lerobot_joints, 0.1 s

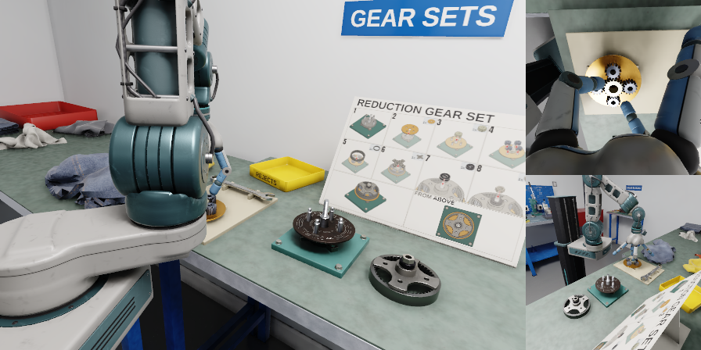R joints 56 -69 -4 135 0 48 83, 404 -82 70, 0 0 -100, 33 -94 0, 47, tips 0 -33 157, 124 0 138, 0 33 158, -124 0 138. Torso joints 578. Base. Camera -241 -349 371, 92 17 -36, 20 -98 4
{"j1.pos": 56.2, "j2.pos": -68.9, "j3.pos": -3.9, "j4.pos": 135.2, "j5.pos": 0.1, "j6.pos": 48.4, "j7.pos": 83.3, "grip.pos": 29, "thumb_x.pos": 0.0, "thumb_y.pos": -32.9, "thumb_z.pos": 157.4, "index_x.pos": 124.1, "index_y.pos": 0.0, "index_z.pos": 138.0, "middle_x.pos": 0.0, "middle_y.pos": 32.7, "middle_z.pos": 157.6, "ring_x.pos": -123.7, "ring_y.pos": 0.0, "ring_z.pos": 138.4, "t1.pos": 578.0, "forward.pos": 0.0, "left.pos": 0.0, "turn_left.pos": 0.0}

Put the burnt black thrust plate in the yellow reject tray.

{"j1.pos": 56.1, "j2.pos": -68.7, "j3.pos": -5.7, "j4.pos": 133.9, "j5.pos": 0.1, "j6.pos": 51.8, "j7.pos": 83.3, "grip.pos": 29, "thumb_x.pos": 0.0, "thumb_y.pos": -32.5, "thumb_z.pos": 157.4, "index_x.pos": 123.9, "index_y.pos": 0.0, "index_z.pos": 138.3, "middle_x.pos": 0.0, "middle_y.pos": 32.8, "middle_z.pos": 157.5, "ring_x.pos": -124.0, "ring_y.pos": 0.0, "ring_z.pos": 138.1, "t1.pos": 577.9, "forward.pos": 0.0, "left.pos": 0.0, "turn_left.pos": 0.0}
